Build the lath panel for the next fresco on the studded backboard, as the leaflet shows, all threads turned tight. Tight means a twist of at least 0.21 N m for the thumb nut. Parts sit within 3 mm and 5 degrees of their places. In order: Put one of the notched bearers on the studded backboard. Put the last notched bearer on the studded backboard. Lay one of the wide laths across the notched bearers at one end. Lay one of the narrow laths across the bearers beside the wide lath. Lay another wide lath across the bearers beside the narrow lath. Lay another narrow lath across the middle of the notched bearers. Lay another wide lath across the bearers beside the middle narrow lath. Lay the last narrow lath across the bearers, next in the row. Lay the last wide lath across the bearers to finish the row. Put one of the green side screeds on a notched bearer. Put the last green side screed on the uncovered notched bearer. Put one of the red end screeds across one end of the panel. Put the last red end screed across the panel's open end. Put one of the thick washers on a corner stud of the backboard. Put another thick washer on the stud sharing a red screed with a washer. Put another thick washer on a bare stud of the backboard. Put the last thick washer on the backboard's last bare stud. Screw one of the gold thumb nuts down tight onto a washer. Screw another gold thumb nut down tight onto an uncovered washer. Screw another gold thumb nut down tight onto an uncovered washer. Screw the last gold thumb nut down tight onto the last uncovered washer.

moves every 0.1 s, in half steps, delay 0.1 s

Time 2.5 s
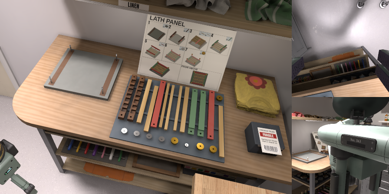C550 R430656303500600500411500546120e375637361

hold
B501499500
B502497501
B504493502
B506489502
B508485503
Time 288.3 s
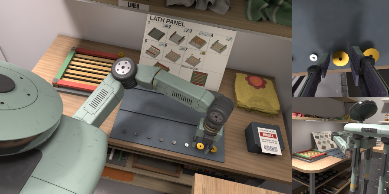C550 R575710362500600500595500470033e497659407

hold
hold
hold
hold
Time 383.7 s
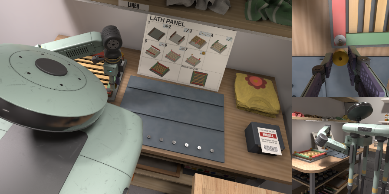C550 R482694424501600501520499598027e399657396

hold
hold
hold
hold
R494500502
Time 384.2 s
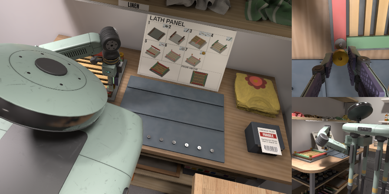C550 R481695424500600501520499598027e398656394

R490502502
R488502503
R490502502
R490502502
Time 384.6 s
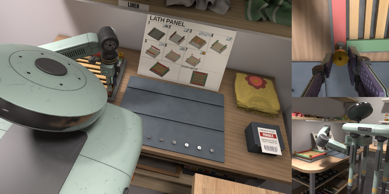C550 R479695425500600501520499598027e397656393

R488502503
R491504504
R494506502
R498510501
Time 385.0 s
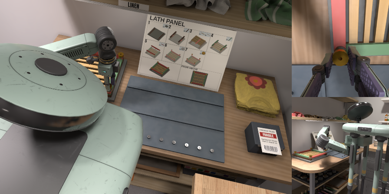C550 R477696425500600501520499598027e396658392

R500512500
R502512499
R500510500
R500508500
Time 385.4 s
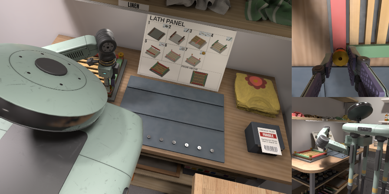C550 R477699425500600501520499598027e396659392

R500500500
hold
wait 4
R500500500500544500500e502496499
R500500500501590502500e500508506
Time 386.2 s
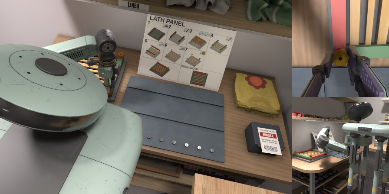C550 R477699425500600500531500595027e395659392

R500500500501610502500e502512510
R500500500500612500500e500510506
R500500500500610500500e500508504
R501500502500612500500e502504506
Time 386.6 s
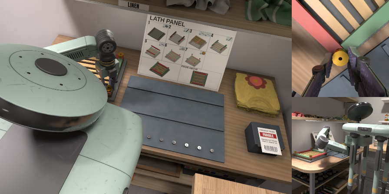C550 R477699425500600501586500552027e395660393

R501500502500614500500e503498501
R501500502500614500500e502496499
R501500502500610500500e503500501
R501500502501612502500e502500504
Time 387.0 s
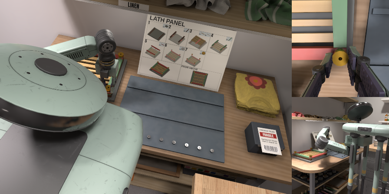C550 R477699425500600500593500463027e395661393

R503500501501612502500e503496503
R503498501500610500500e502494499
R503498501500612500500e502496499
R503498501500612500500e501500502
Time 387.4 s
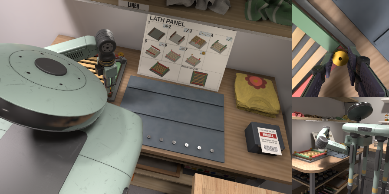C550 R477699425500600500544500410027e395661393

R503498501500610500500e500498500
R504498500500614500500e499494498
R504498498500612500500e500498500
R504498498500612500500e502502504
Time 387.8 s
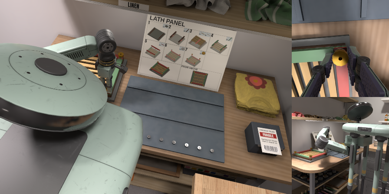C550 R477699426500600500456500410027e395661393

R504498498500612500500e500498500
R504498498500612500500e501494497
R504498498500614500500e500500500
R503498497500612500500e501502502
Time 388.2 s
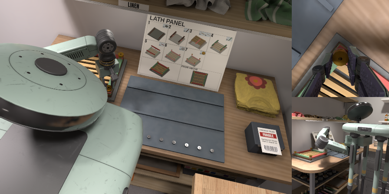C550 R477699426500600501404500472027e395661393

R501498497498610501500e500496500
R501498497498612501500e501494497
R501498497498610501500e500508506
R501498497498606501510
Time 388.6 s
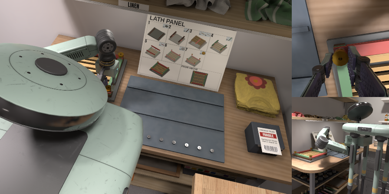C550 R477699426500600501414500550027e395661394

R501498497498568501500e503528523
hold
hold
R500502500500492500500
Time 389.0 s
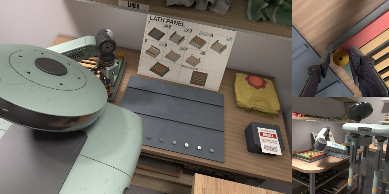C550 R477699425500600500433500574037e396665396

R500502500500454500500
R500500500500412500500
R500498500500392500500e501434454
R500500500500388500500
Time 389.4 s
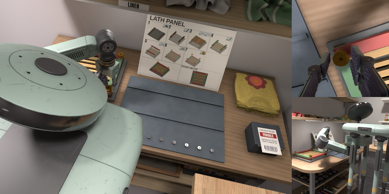C550 R477699425500600500408500539037e396660393

R500500500500388500500e502464473
R500500500502388499500e500494494
R500500500502388499500e498504501
R500500500500386500500e498508505
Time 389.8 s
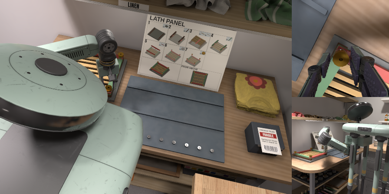C550 R477699425500600500409500458037e396651387

R500500500500388500500e497506503
R500500500500388500500e499498498
R500500500500390500500e499498498
R500500500500388500500e498502501
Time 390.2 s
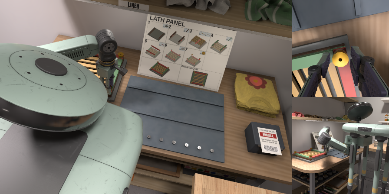C550 R477699425500600500470500405037e396652388

R500500500502386499500e499500498
R500500500502388499500e500496496
R500500500500388500500e499498498
R500500500499388498500e498510505
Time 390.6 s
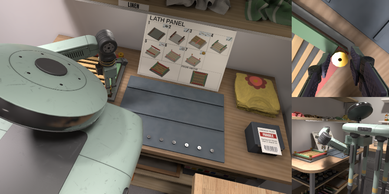C550 R477699425500600501551501414037e396651387

R500500500500388500500e498508505
R500500500500388500500e500498500
R500500500500386500500e500494496
R500500500500388500500e499500498
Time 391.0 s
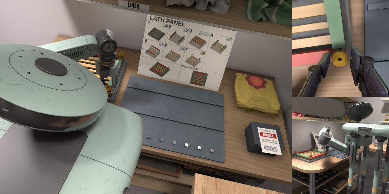C550 R477699425500600500599500489037e396652387

R500500500500386500500e500502500
R500498500500388500500e501496497
R500500500500388500500e498500501
R500500500500386500500e499502503
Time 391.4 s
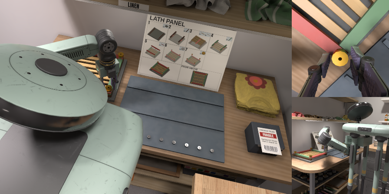C550 R477699425500600500582500558037e396652387

R500500500500386500500e500506504
R500500500500396500500e500502500
R500500500500434500500e500500500
R500500500500474500500
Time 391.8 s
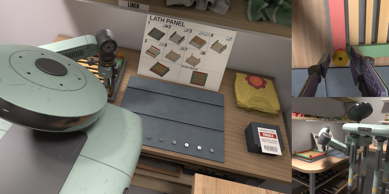C550 R477699425500600500515500599037e396652388

hold
hold
R500500500500502500481
hold
hold
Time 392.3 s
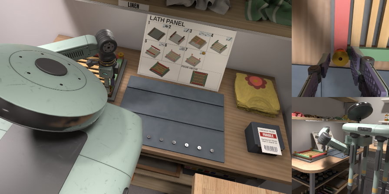C550 R477699425500600500513500599035e396652388

hold
hold
hold
R500500500500506500500
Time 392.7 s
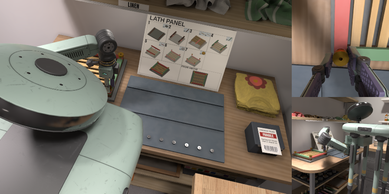C550 R477699425500600500513500599028e396652388

R500500500500544500500
R500500500500588500500
R500500500500608500500e497550534
R501500502500612500500e499528520
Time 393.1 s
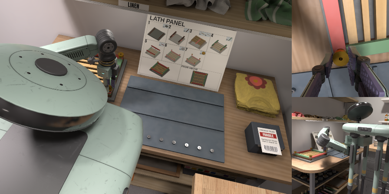C550 R477699425500600500553500585027e396660393

R501500502500610500500e500508506
R501500502500610500500e499498498
R503500501500614500500e499496498
R503500501500612500500e500500500
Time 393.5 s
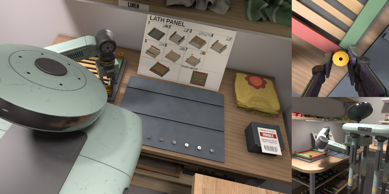C550 R477699425500600500596500529027e395661393

R503500501500610500500e501502502
R503500501500612500500e500498500
R502500499500612500500e501494497
R502500499500612500500e500498500
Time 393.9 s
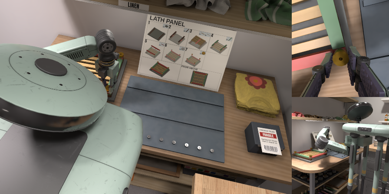C550 R477699425500600500580500440027e395660393

R502500499500612500500e502502504
R504500498500610500500e502496499
R504500498500612500500e501494497
R504500498500614500500e500500500
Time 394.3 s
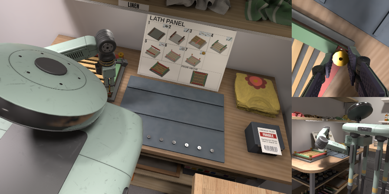C550 R477699426500600500522500402027e395661393

R501500497500612500500e501502502
R501500497500614500500e502498499
R501500497500610500500e500494496
R501500497498610501500e500500500
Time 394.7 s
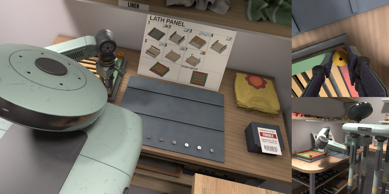C550 R477699426500600501434500425027e395660393

R501500497498610501500e502502504
R501500497498612501500e500496500
R501500497498614501500e501492497
R501500497500610500500e500500500
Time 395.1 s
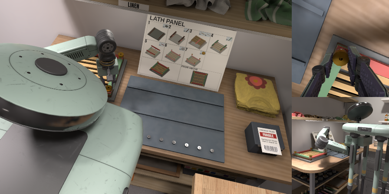C550 R477699426500600501401500487027e395661393

R499500498501612502500e502504504
R499500498501606502510e502520514
R499500498501566502500
hold
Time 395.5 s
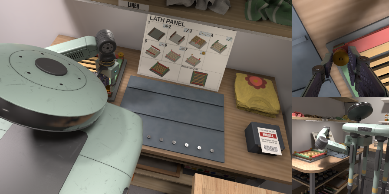C550 R477699425500600501426500568031e396664395

R500500500
R500500500498492501500
R500500500498454501500
R500500500500412500500e498448464
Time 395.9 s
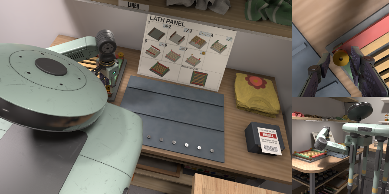C550 R477699425500600500428500569038e396664395

R500500500502392499500
R500500500502386499500e503452464
R500500500499388498500e502474480
R500500500499390498500e501490491
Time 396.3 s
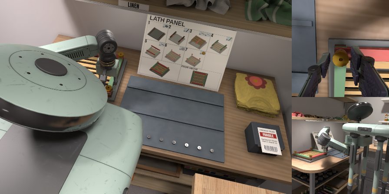C550 R477699425499600501400499494038e396652387

R500500500500386500500e500500500
R500500500500388500500e499510507
R500500500500386500500e496510506
R500500500502388499500e499500498
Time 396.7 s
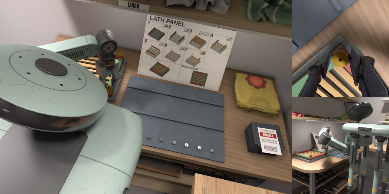C550 R477699425500600500438500421038e396652388

R500500500502388499500e500494496
R500500500500388500500e500498500
R500500500500388500500e501502502
R500500500500388500500e501498497
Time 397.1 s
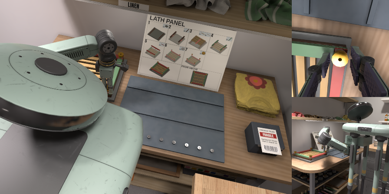C550 R477699425500600500516500401038e396652388

R500498500500386500500e498502501
R500500500500388500500e499502503
R500500500500388500500e497506503
R500500500500388500500e498504501
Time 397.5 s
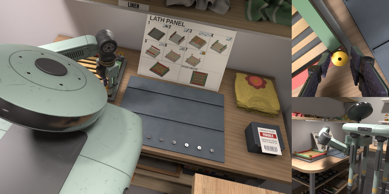C550 R477699425500600500578500437038e396652388

R500500500502388499500e498498496
R500500500502388499500e500494496
R500500500500388500500e500498500
R500500500500390500500e501502502
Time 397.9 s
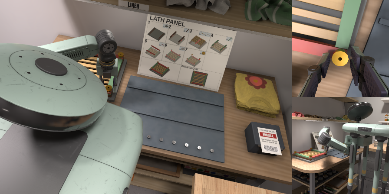C550 R477699425500600501599500516038e396652387

R500500500500386500500e500506504
R500500500500386500500e499502503
R500500500500388500500e499498498
R500500500500394500500e499506503
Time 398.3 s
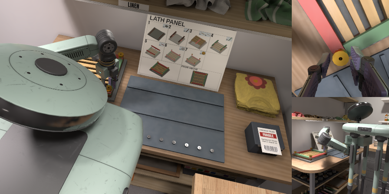C550 R477699425500600500556500583038e396652388

R500500500500434500500e498510505
hold
hold
hold
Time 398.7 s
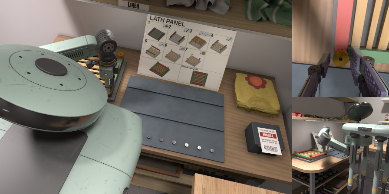C550 R477699425500600500508500600038e396653388

R500500500500500500481
hold
hold
hold
hold
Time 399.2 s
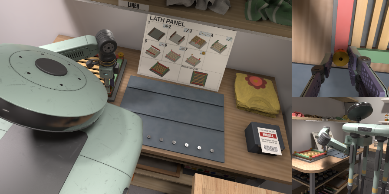C550 R477699425500600500508500600028e396653388

hold
R500500500500526500500
R500500500500570500500
R501500502500602500500e497548534
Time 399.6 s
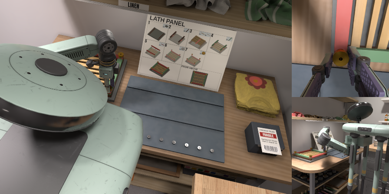C550 R477699425500600500515500599028e396654389

R501500502500610500500e498532522
R501500502500610500500e500510506
R503500501500614500500e499498498
R503500501500614500500e499498498
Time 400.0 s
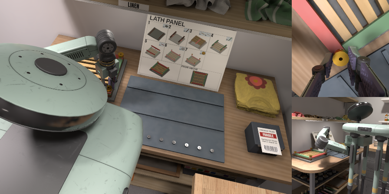C550 R477699425500600500580500560028e395661393

R503500501500612500500e501502502
R503500501498614501500e502500504
R502500499498614501500e502494499
R502500499500614500500e499496498
